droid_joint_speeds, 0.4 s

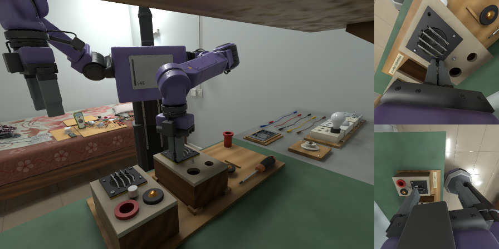R joints 145 39 31 87 -20 -94 111, 542 -307 1096, 0 0 -100, -87 -50 0, 94. L joints 95 5 75 65 -51 -95 44, 560 -20 926, 0 0 -100, 68 74 0, 8. Torso joints 760. Camera 1036 -143 1184, -90 30 -32, 32 95 -4

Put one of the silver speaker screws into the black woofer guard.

[0.00, 0.00, 0.00, 0.00, 0.00, 0.00, 0.00, 0.00, -0.01, -0.01, -0.01, -0.01, 0.00, 0.01, -0.01, 0.76, 0.000]
